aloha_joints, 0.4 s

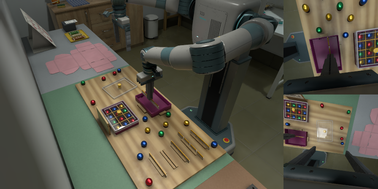R joints 96 57 -81 121 -80 100 -115, 500 -296 266, 0 0 -100, 0 -100 0, 128. L joints 97 15 -113 109 -90 68 3, 510 7 79, 0 0 -100, 100 0 0, 2. Torso joints 694. Base. Camera 965 698 791, -39 -66 -64, -85 53 -3
[1.695, 0.261, -1.976, 1.907, -1.579, 1.179, 0.050, 0.02, 1.680, 0.995, -1.417, 2.116, -1.393, 1.748, -2.000, 1.00, 0.694, 0.000, 0.000, 0.000]

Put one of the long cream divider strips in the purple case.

[1.680, 0.258, -1.984, 1.895, -1.591, 1.173, 0.055, 0.00, 1.680, 0.995, -1.417, 2.116, -1.393, 1.748, -2.000, 1.00, 0.694, 0.000, 0.000, 0.000]
